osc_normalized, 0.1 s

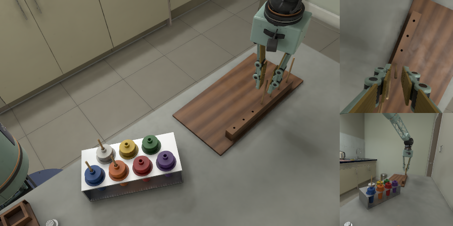R 788 -612 950, 0 0 -100, -17 98 0, 24. Base. Camera 174 -884 1633, 39 48 -79, 70 -71 -9

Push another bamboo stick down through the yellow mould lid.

[-0.001, 0.001, -0.004, 0.003, 0.004, 0.000, 1.00, 0.000, 0.000, 0.000]
